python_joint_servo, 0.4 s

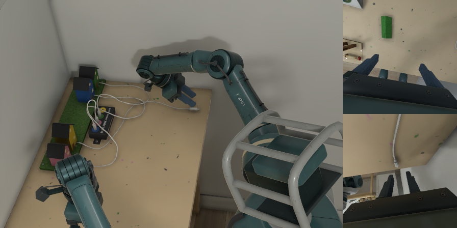R joints -54 126 13 61 117 -103 -24, 332 -596 854, -67 -10 -74, 14 -99 0, 34. L joints 124 9 -104 66 -57 97 -125, 496 26 1041, 0 0 -100, 0 -100 0, 110. Torso joints 258. Base. Camera 132 637 2134, 15 -66 -73, -99 -16 -5
right.servo_j([-0.948, 2.197, 0.228, 1.068, 2.035, -1.796, -0.411])
right.gripper.move(0.034)
left.servo_j([2.161, 0.157, -1.814, 1.144, -0.986, 1.692, -2.190])
left.gripper.move(0.110)
torso.move(0.258)
base.move(0.000, 0.000, 0.000)

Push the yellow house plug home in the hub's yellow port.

right.servo_j([-0.977, 2.195, 0.232, 1.064, 2.036, -1.781, -0.409])
